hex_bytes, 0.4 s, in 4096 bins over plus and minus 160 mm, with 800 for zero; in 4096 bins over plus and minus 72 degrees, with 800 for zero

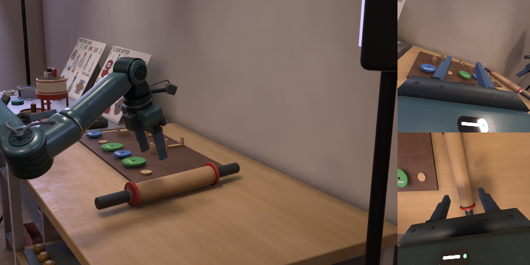R -109 375 1280, 22 95 22, 63 4 -77, 66. L -473 386 1738, 96 -23 15, 11 -20 -97, 56. Base. Camera 508, 0 25 97, 100 0 0

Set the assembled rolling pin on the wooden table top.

7F58018238008008006568008008008008008007EA800800800
